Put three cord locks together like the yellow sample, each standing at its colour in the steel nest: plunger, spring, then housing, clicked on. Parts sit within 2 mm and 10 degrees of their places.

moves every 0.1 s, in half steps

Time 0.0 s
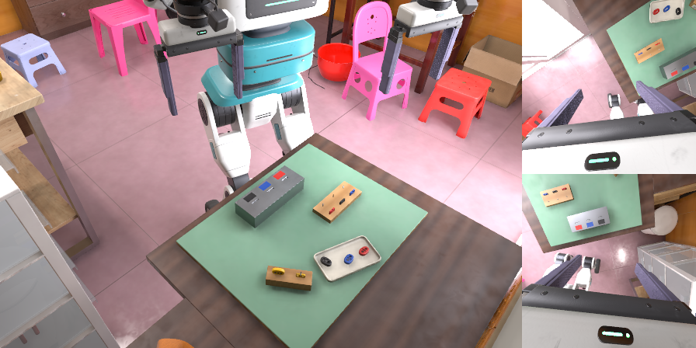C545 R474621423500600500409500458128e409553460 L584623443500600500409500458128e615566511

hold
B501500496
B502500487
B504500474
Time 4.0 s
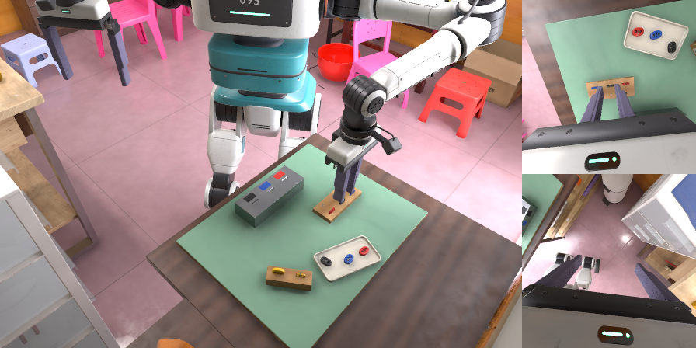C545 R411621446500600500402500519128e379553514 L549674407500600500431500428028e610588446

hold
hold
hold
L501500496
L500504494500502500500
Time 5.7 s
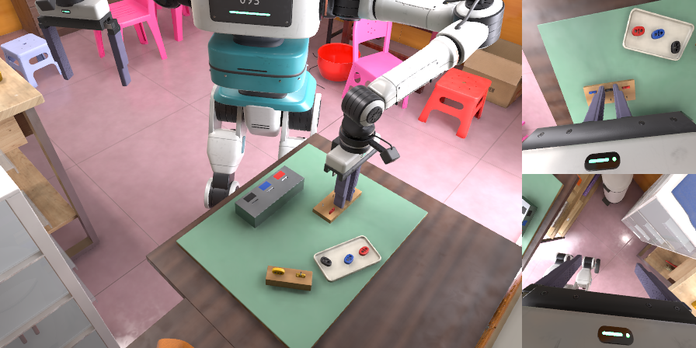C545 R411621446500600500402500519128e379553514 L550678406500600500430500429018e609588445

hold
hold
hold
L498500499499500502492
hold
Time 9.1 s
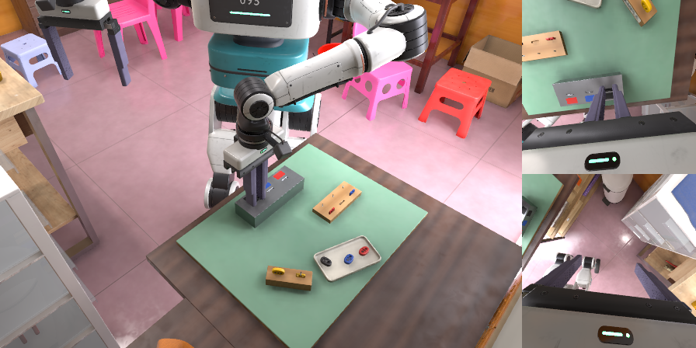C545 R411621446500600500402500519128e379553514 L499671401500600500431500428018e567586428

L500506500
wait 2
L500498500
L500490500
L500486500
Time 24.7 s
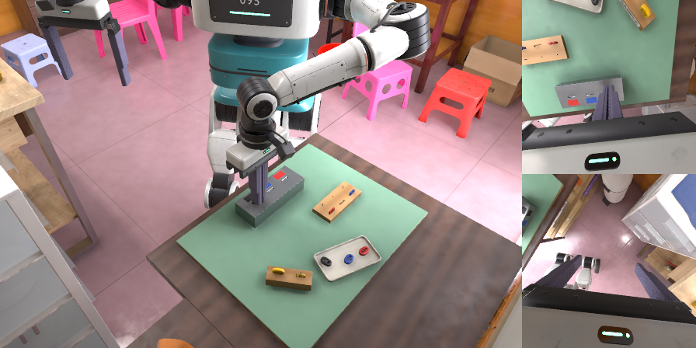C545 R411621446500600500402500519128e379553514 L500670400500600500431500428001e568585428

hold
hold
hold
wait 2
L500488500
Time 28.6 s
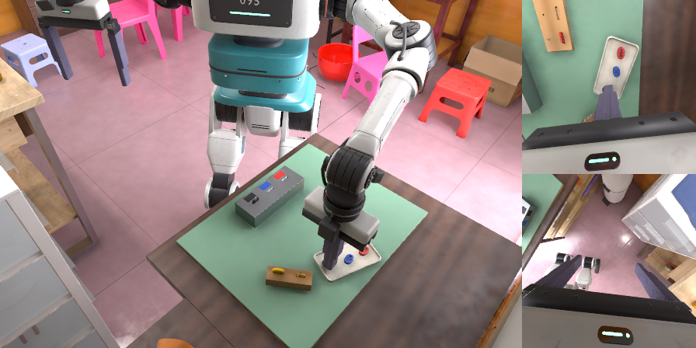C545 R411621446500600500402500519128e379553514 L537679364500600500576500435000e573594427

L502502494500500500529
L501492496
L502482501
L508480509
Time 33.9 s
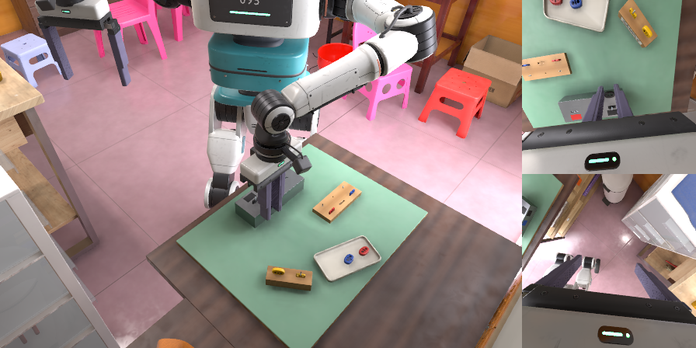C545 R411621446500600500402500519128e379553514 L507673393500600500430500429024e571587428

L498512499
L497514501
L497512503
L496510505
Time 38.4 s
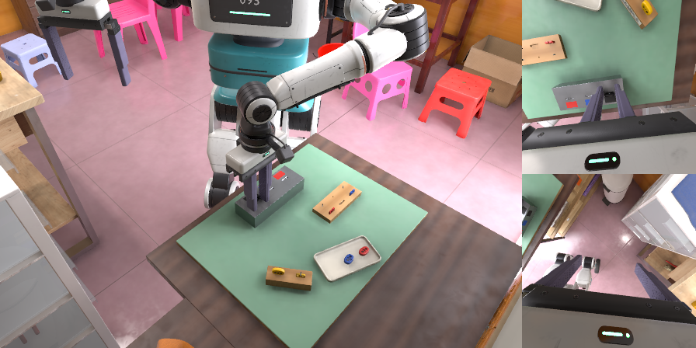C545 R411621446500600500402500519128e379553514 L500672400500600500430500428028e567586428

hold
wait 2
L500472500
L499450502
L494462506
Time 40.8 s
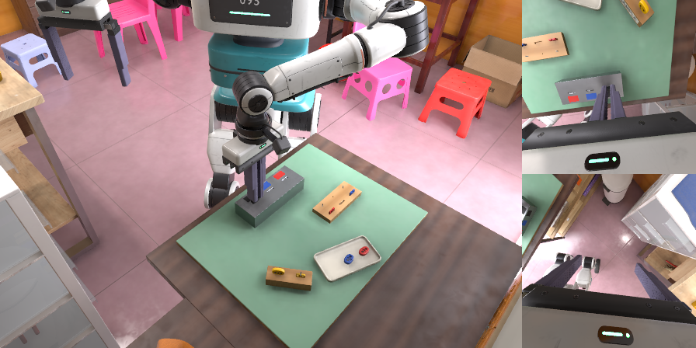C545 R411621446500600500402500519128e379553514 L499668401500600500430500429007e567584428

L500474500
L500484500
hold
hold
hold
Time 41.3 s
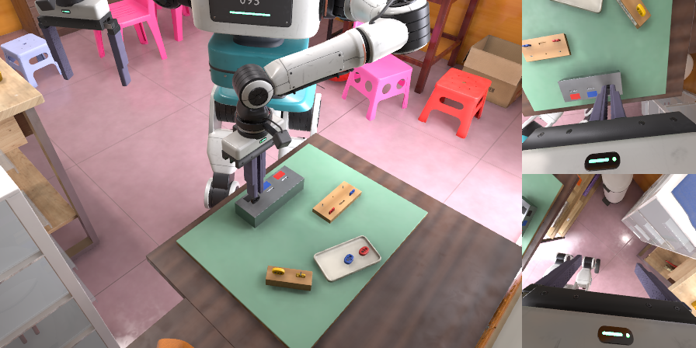C545 R411621446500600500402500519128e379553514 L499665401500600500430500429007e567582428

L509496503
L523494506500500500521
L550498509e547490510
L573504515e570488518
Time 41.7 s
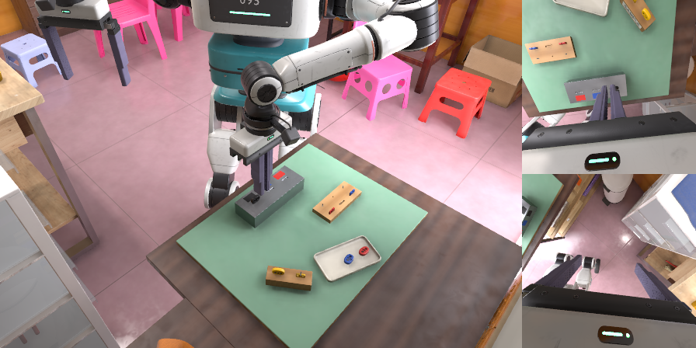C545 R411621446500600500402500519128e379553514 L504664403500600499430500429007e573581429

L593508519
L603508521
L607510522
L607512522
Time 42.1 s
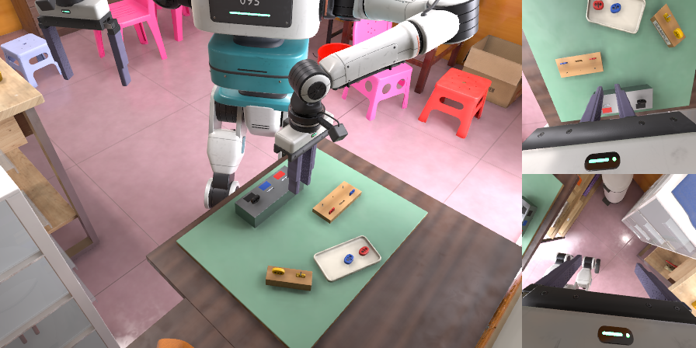C545 R411621446500600500402500519128e379553514 L526666407500600499430499429028e594581436

L606516524
L604518523
L595522518e570514556
L580526515
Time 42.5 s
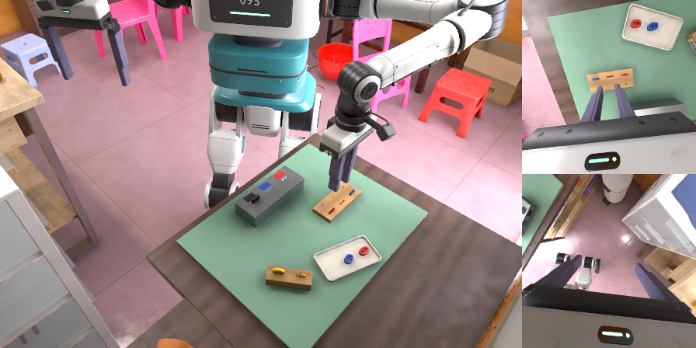C545 R411621446500600500402500519128e379553514 L549670412499600499430499429028e613585449

L551524511
L525524507
L508518501
L503512499
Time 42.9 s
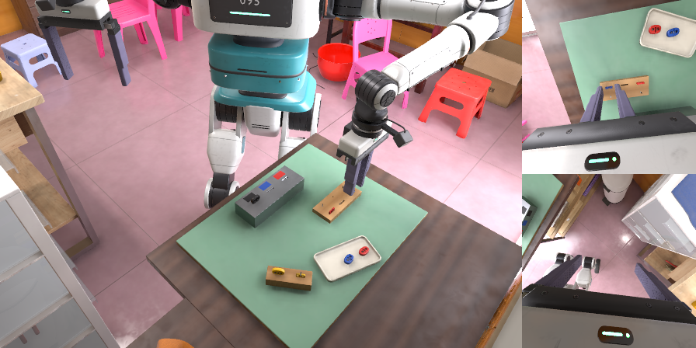C545 R411621446500600500402500519128e379553514 L556674413500600500430500429028e617588453

L500506500
L500504500
hold
hold
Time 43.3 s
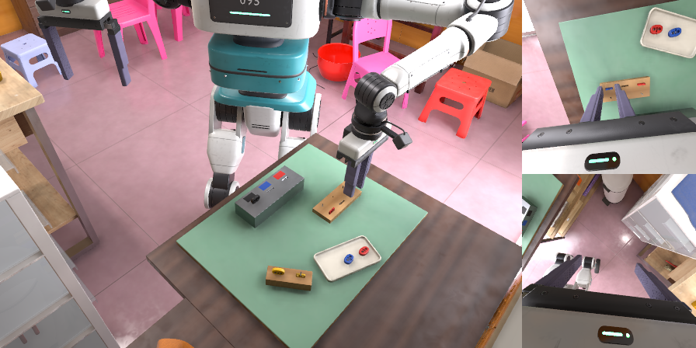C545 R411621446500600500402500519128e379553514 L556676413500600500430500429028e617588453

hold
L497504501
L497508501
L499510502
L502508501
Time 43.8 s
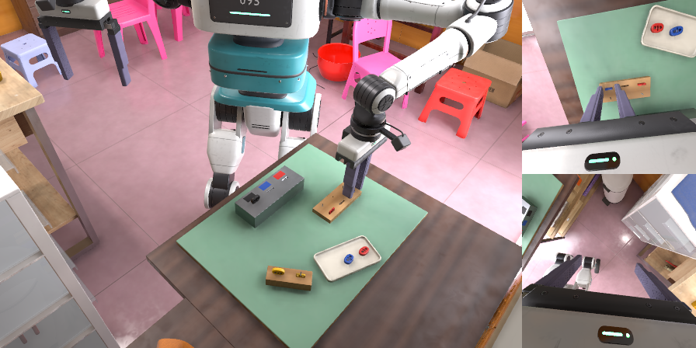C545 R411621446500600500402500519128e379553514 L556677413500600500430500429028e617589453

L500506500
L501506498
hold
hold
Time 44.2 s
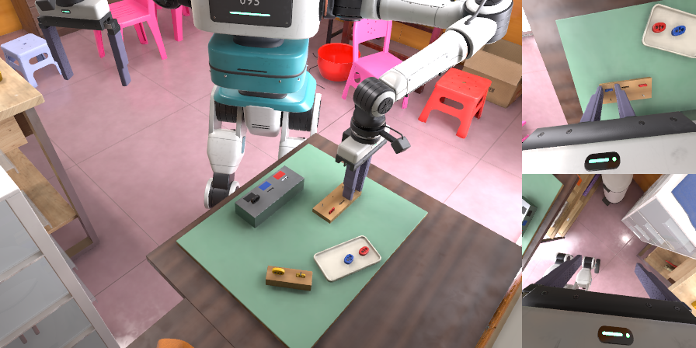C545 R411621446500600500402500519128e379553514 L556678413500600500430500428028e617589452

L500500500500500500483
hold
hold
hold
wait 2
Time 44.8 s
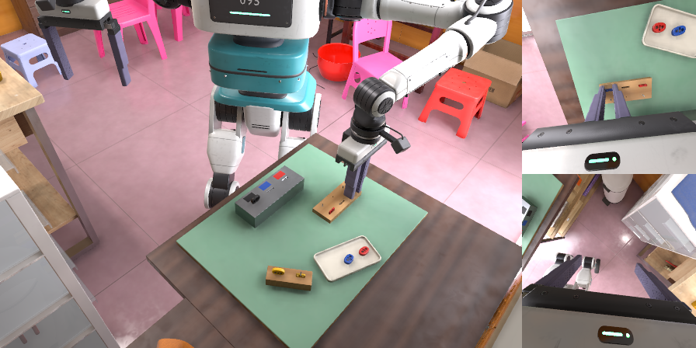C545 R411621446500600500402500519128e379553514 L556678413500600500430500428018e617589452

L500488500500500500492
L496474501
L481464500
L460460499
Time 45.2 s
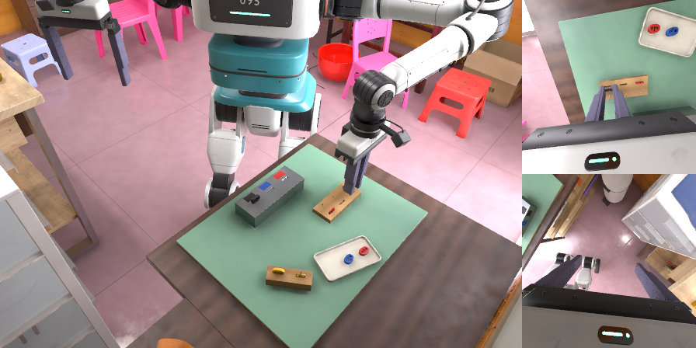C545 R411621446500600500402500519128e379553514 L554674413500600500430500428018e616588452

L432464496
L408470492e434472446
L399478493e422472444
L397484492e418480449
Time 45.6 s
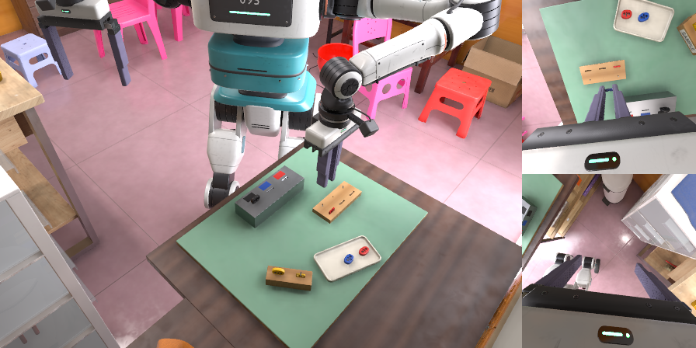C545 R411621446500600500402500519128e379553514 L536667412501600500430501428018e603582441

L394490493e414486454
L397494492e412490459
L407502493
L424512495
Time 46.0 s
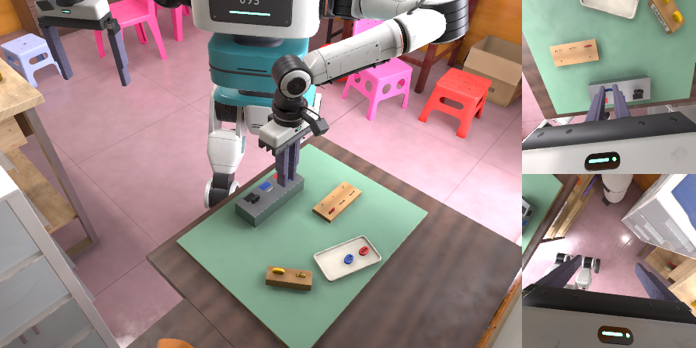C545 R411621446500600500402500519128e379553514 L514665411501600500430501428018e583580432

L454518497
L482520498
L496516499
L500512500
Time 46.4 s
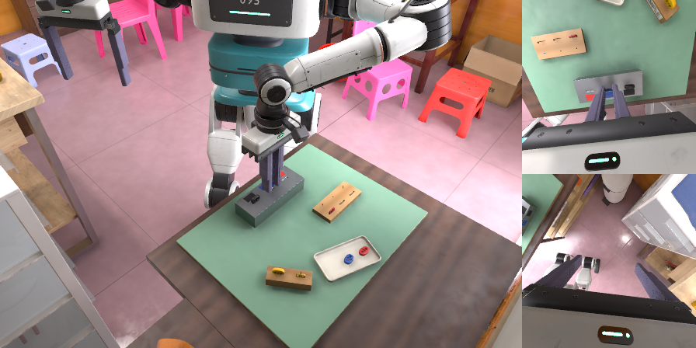C545 R411621446500600500402500519128e379553514 L508669410500600500430500428018e577582430

hold
L503504499
hold
hold
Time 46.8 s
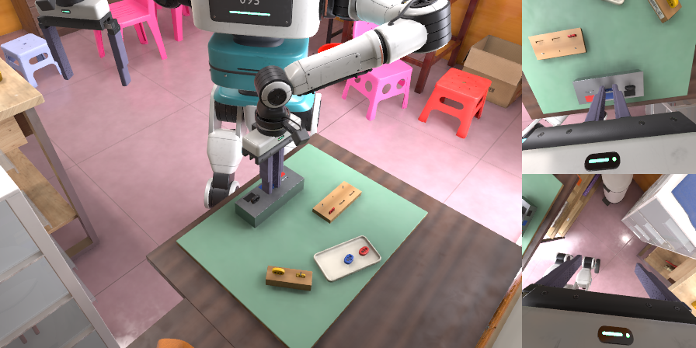C545 R411621446500600500402500519128e379553514 L508671410500600500430500428018e577583430

hold
L499500502
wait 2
L498502499
hold
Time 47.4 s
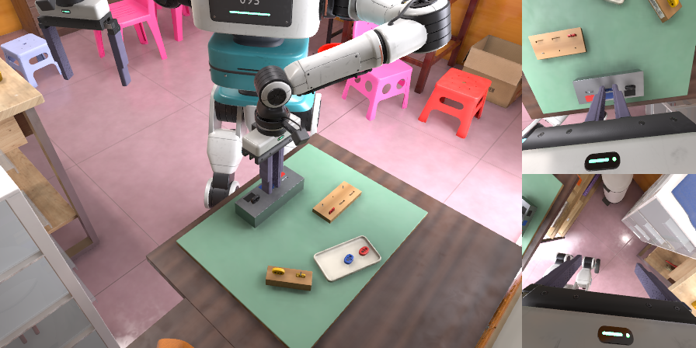C545 R411621446500600500402500519128e379553514 L507671410500600500430500428018e577583430

L500500500
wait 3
L500502500
L500504500
L500506500
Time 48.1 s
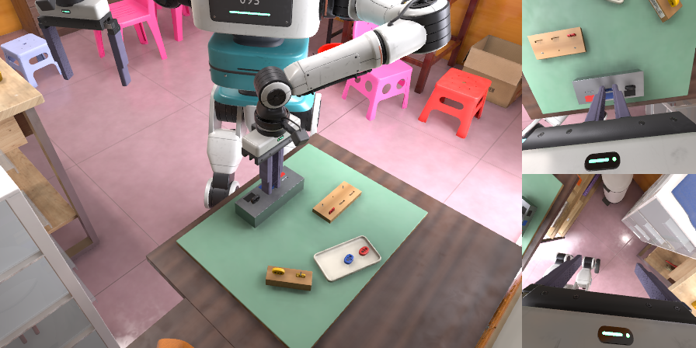C545 R411621446500600500402500519128e379553514 L507671410500600500430500428018e577583430

L500504500
L500504500
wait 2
L500500500500500500510
L500500500500500500507
hold
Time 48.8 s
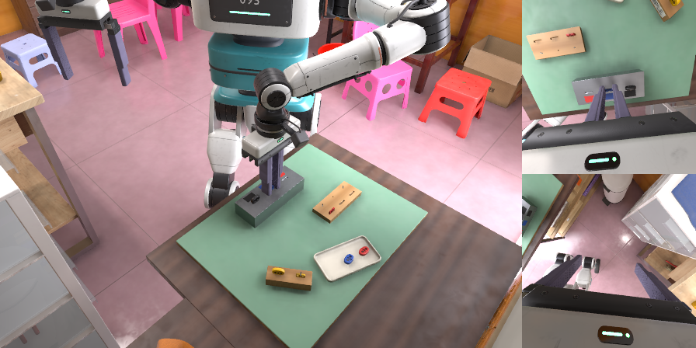C545 R411621446500600500402500519128e379553514 L507672410500600500430500428018e577583430

hold
hold
hold
hold
hold
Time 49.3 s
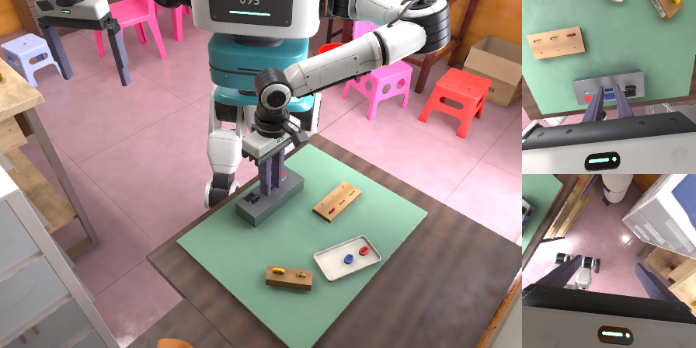C545 R411621446500600500402500519128e379553514 L507672410500600500430500428025e577583430

L500490500
L504478501500500500489
L520470503
L540470505
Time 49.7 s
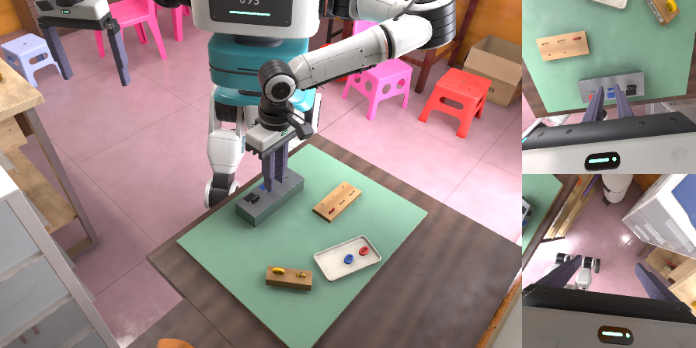C545 R411621446500600500402500519128e379553514 L509668410500600500430500428025e579581431

L566480510
L588494513e579494534
L599506513e587500543
L601512514
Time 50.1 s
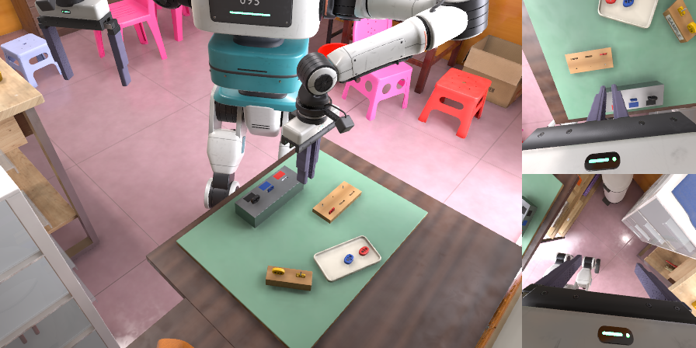C545 R411621446500600500402500519128e379553514 L527666413500600499430499428014e596580438

L601516514
L597520512
L583526511
L564528509
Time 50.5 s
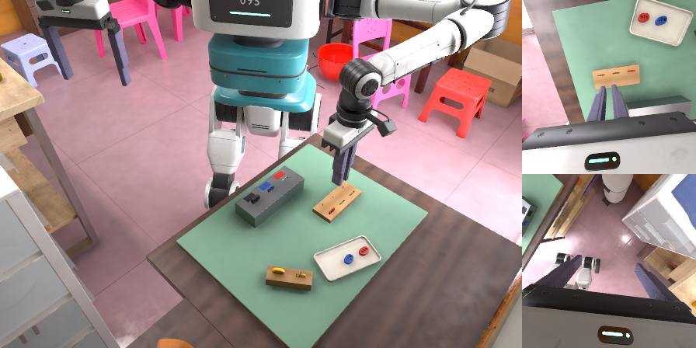C545 R411621446500600500402500519128e379553514 L550671416499600500430499428014e613586450

L539526505
L514522503
L503514499
L500510500
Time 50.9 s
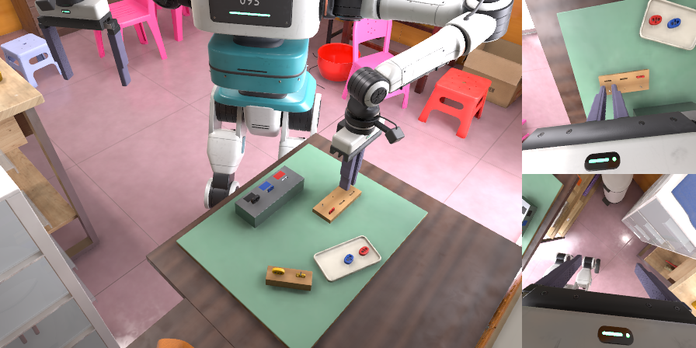C545 R411621446500600500402500519128e379553514 L553675416500600500430500428014e617588452

L500506500
L500504500
hold
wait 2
L500502500
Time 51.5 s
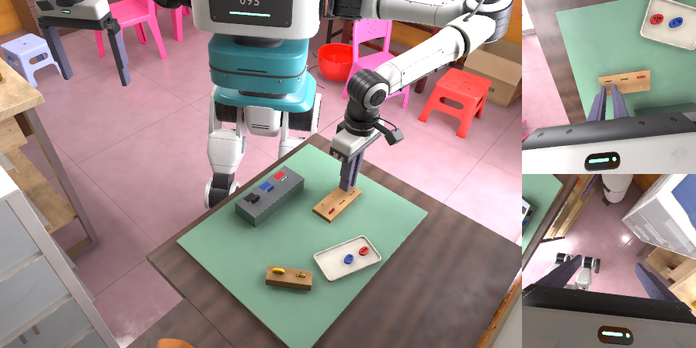C545 R411621446500600500402500519128e379553514 L553676416500600500430500428014e616589452

L500506500e495496496
L500508500
L500508500
L500508500
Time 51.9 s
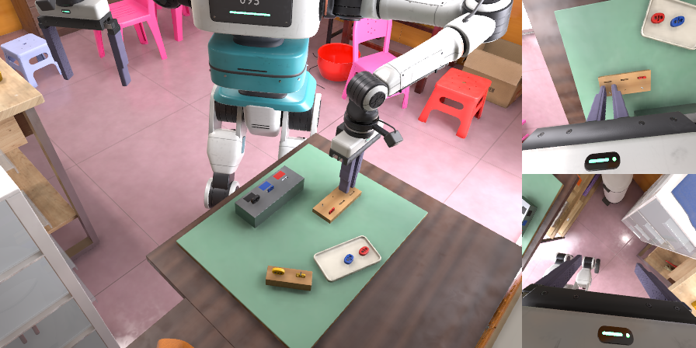C545 R411621446500600500402500519128e379553514 L553677416500600500430500428014e616588452

L500506500
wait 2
L500500500500500500496
hold
L500500500500500500496
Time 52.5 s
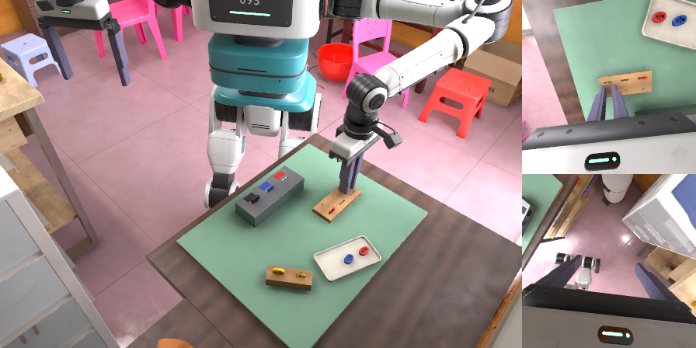C545 R411621446500600500402500519128e379553514 L553678416500600500430500428014e616589452

hold
L500500500500500500497
hold
L500500500500500500497
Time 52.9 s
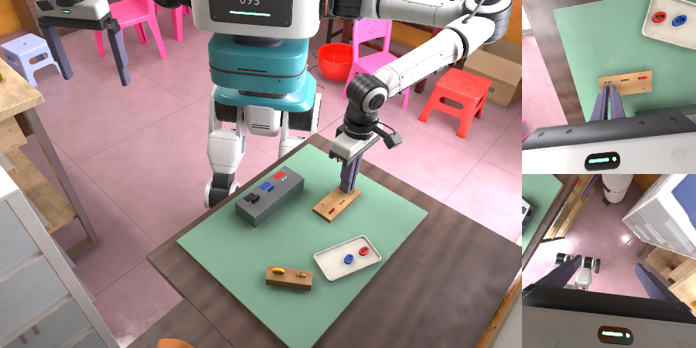C545 R411621446500600500402500519128e379553514 L553678416500600500430500428006e616589452

hold
hold
hold
L500488500
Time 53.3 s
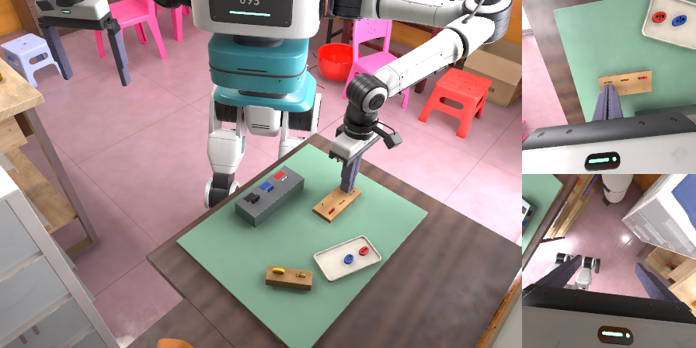C545 R411621446500600500402500519128e379553514 L553678416500600500430500428001e616589452

L498476499
L484466497
L466460495
L440464490
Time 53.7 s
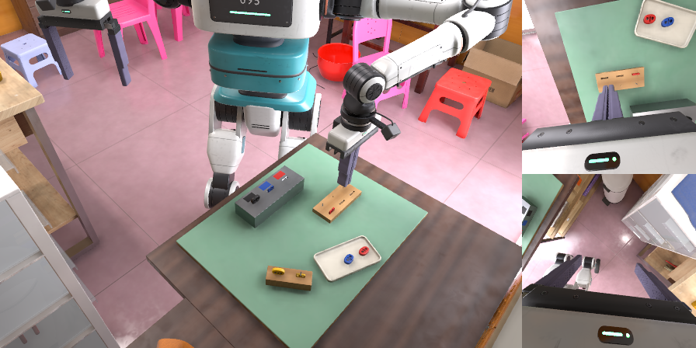C545 R411621446500600500402500519128e379553514 L550671416500600500430500429001e614586450

L417470484e433474448
L405478482e423472446
L402482483e418478451
L402486483e416488454
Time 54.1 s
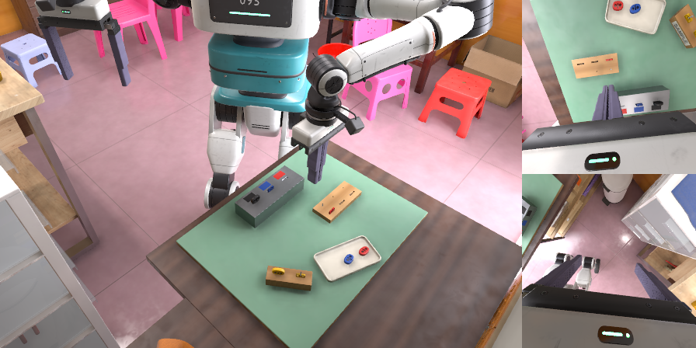C545 R411621446500600500402500519128e379553514 L530666412501600500430500428001e597581439

L404490484e416492461
L416498486
L434504488
L461510491
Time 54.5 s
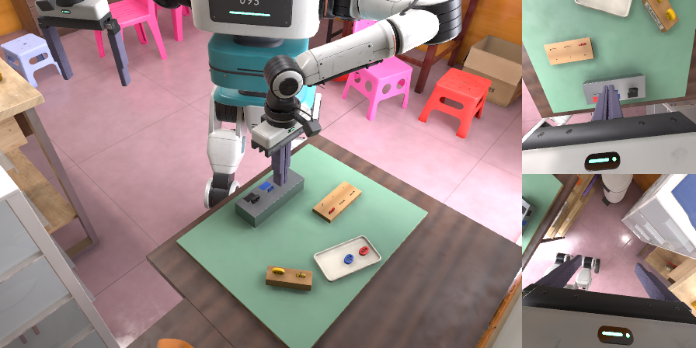C545 R411621446500600500402500519128e379553514 L511665409501600500430501428001e580580431

L484514497
L496512499
L500508500
L500506500
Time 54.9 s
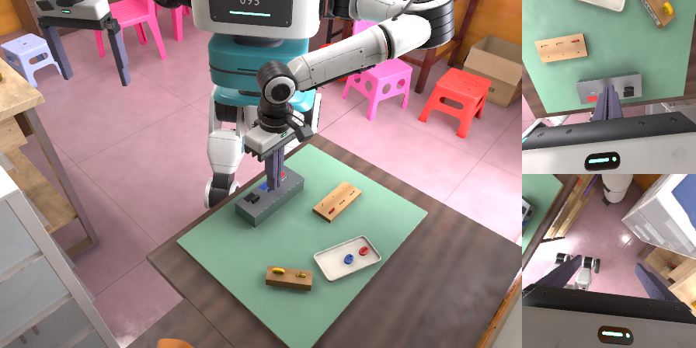C545 R411621446500600500402500519128e379553514 L509667409500600500430500428001e578581430

hold
hold
hold
L500502500
L500504500
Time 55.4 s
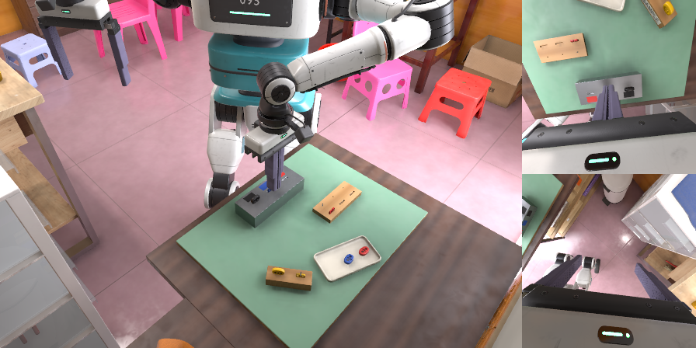C545 R411621446500600500402500519128e379553514 L509668409500600500430500428001e578582430

L500508500
L500508500
L500508500
L500506500
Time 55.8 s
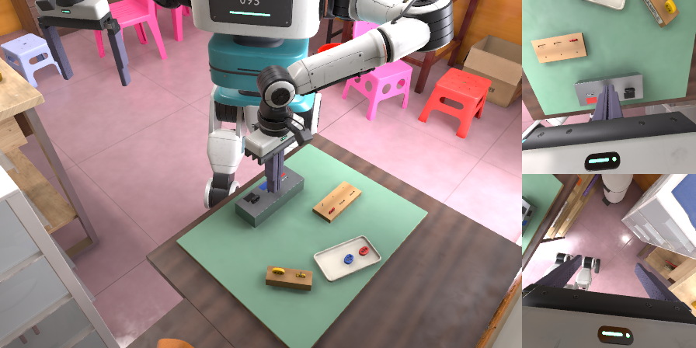C545 R411621446500600500402500519128e379553514 L509670409500600500430500428001e578582430

hold
hold
L500502500500500500512
hold
hold
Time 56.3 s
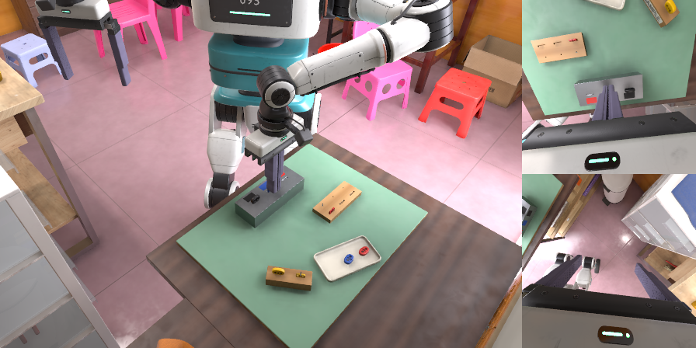C545 R411621446500600500402500519128e379553514 L509670409500600500430500428001e578582430

hold
hold
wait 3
L500490500
L503480497
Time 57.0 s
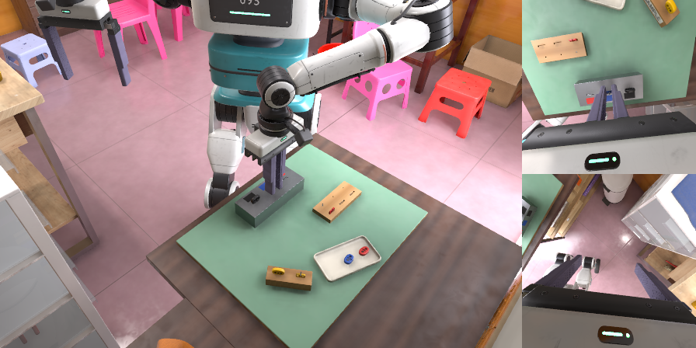C545 R411621446500600500402500519128e379553514 L509669409500600500430500429013e578582430

L516476484
L532478469500500500487
L549488449500498500500
L563496433500496500500
